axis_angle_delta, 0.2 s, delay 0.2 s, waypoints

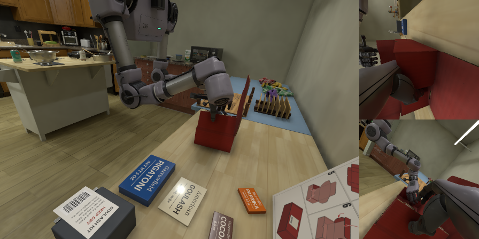R 430 -87 980, -1 37 -93, -3 93 37, 53, tips 15 12 124, 24 81 125, 5 80 125, -14 80 121, -35 81 110. L 463 122 850, 77 -8 -64, 11 99 1, 0, tips 15 -44 122, 21 -57 126, 5 -53 125, -11 -50 121, -29 -50 109. Base. Camera 504 -727 1241, -30 85 -44, 93 37 7

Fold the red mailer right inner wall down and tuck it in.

right position: -0.1 0.6 0.0; rotation: -0.45 -0.39 0.80 0.1; gripper: 5.2; thumb: 0.0 0.1 0.0; index: 0.0 0.0 0.0; middle: 0.0 0.0 0.0; ring: 0.0 0.0 0.0; little: 0.1 -0.1 0.0
left position: 0.0 0.0 -0.7; rotation: -0.05 -0.98 -0.20 2.4; gripper: 0.0; thumb: 0.4 -2.7 -1.4; index: -0.2 2.0 -0.9; middle: 0.0 0.9 -0.4; ring: 0.0 0.3 -0.1; little: 0.0 0.0 0.0
base: 0.0 0.0 0.0
